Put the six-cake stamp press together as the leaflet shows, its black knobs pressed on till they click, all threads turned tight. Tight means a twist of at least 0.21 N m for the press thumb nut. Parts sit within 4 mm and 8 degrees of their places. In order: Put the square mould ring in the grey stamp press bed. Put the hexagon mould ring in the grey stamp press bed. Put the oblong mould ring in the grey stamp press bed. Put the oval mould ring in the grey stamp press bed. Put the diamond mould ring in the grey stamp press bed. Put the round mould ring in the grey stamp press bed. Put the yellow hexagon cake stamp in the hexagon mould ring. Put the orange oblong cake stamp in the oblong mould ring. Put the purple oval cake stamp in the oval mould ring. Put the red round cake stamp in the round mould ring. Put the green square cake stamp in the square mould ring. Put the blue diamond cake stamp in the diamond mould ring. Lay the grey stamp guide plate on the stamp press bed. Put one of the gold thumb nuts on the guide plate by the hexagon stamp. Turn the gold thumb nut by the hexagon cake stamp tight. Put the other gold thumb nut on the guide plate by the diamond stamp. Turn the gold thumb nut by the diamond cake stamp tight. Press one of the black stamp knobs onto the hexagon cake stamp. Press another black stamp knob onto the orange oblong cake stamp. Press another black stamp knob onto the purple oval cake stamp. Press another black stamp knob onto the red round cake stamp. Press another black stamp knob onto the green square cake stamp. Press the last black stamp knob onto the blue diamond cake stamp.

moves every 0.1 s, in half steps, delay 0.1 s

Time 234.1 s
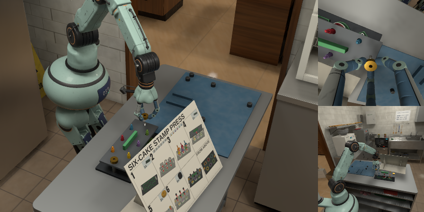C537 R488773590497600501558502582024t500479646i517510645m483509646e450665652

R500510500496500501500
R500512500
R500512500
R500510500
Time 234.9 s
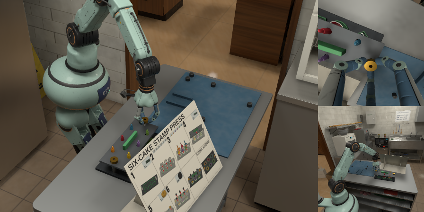C537 R488778590496600499558503581024t500480646i517510645m483509646e451667651

R500510500
R500510500
R500510500
R500508500
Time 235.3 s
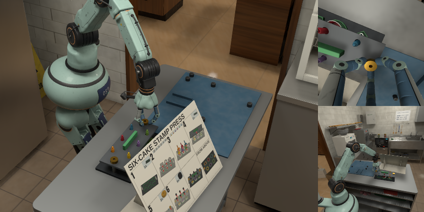C537 R488780590496600499558503581024t500479646i517510646m483509645e452667650

R500506500501500502500
R500500500500500500500
R500500500500500500500
hold
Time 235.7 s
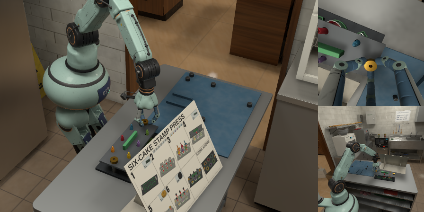C537 R488780590496600499558503581024t500479646i517510645m483509645e452667650

hold
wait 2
R502500499500504500500
R502502499498530501500
R500502500497560499500m510494495
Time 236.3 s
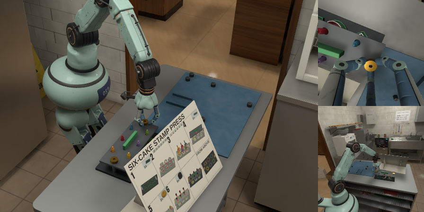C537 R488780590496600499559503581024t500479646i517509646m483509645e452667650

R500500500497582499500
R500502500496596499500i489497496m510494496
R500502500496602499500
R500500500495602498500
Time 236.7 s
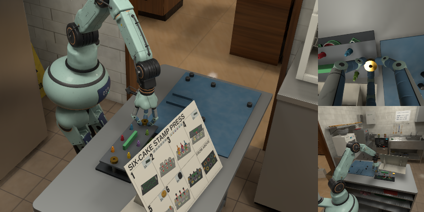C537 R488780590495600499596505526024t500479646i517509646m483510646e452668650

R500502500495604498500
R500502500496604499500
R500502500496602499500
R500502500495604498500
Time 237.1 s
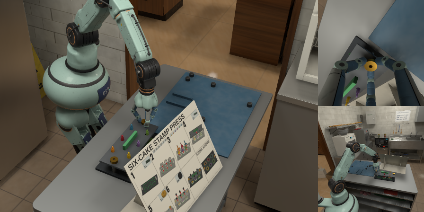C537 R488780590495600499587504451024t500480646i517510646m483510646e452668650

R500502500495604498500
R500502500496604499500
R500502500496602499500
R500502500495604498500t500506498i491496496
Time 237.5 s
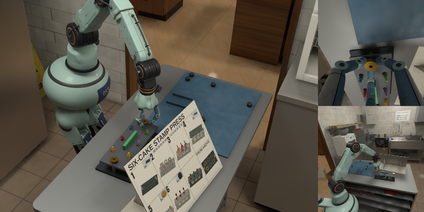C537 R488780590495600499527500404024t500480646i517510646m483510646e452668650

R500502500495604498500t500506497m511493494
R500502500495604498500
R500502500496602499500
R500502500496602499500
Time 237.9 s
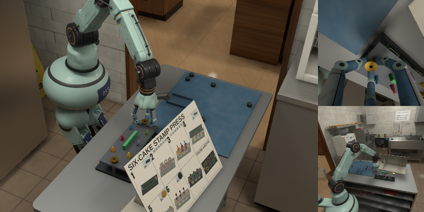C537 R488780590495600499460497408024t500480645i517510646m483510646e452668650

R500502500495602498500
R500502500495602498500
R500502500496602499500
R500502500496602499500
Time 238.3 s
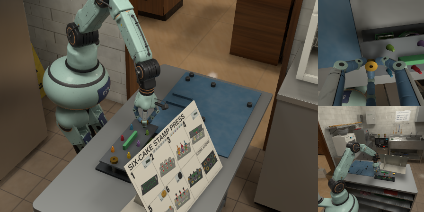C537 R488780590495600499404495472024t500480645i517510646m483510646e452668650

R501502502495604498500
R501502502495600498500
R500502500496590499500
R500502500497574499500
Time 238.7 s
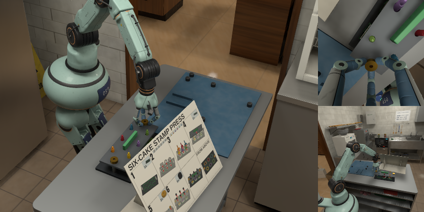C537 R488780590496600499411497545024t500480645i518510646m484510646e452668650

R500502500498544501500t500505498i489497495m509493495
hold
hold
hold
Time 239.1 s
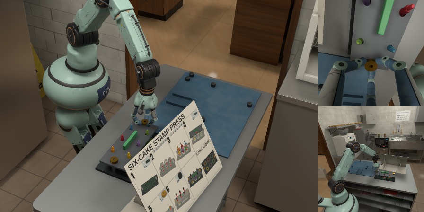C537 R488780590495600499427497568024t500480645i518510646m483510645e452668650

R502500499t500503499i494499498m505497498
Rt500501500i500500501m501500500
R500500500501492496500t500498500i502501500m498501500
R498502501501482491500t500497500i502501500m498501500
R498502501502460493500
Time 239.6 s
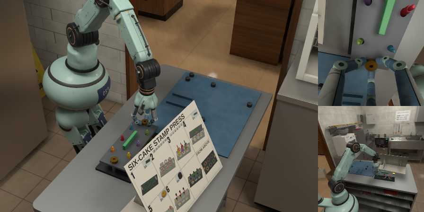C537 R488780590496600499425498566026t500479646i519511647m482511646e451667650

R500500500501436497500
R500500500500416500500
R500500500500402500500i501501500m498501500
R500500500500396500500
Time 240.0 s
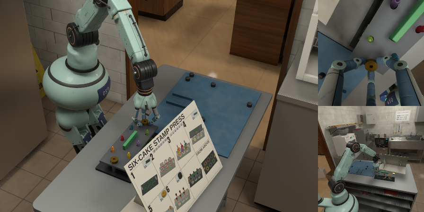C537 R488781590500600500402500518030t500477646i520511646m481511646e450667650

R500500500500394500500t500499500i501501500
R500500500501396502500i501501500m498501500
R500500500501394502500t500498501i501501500m498501501
R500500500500394500500
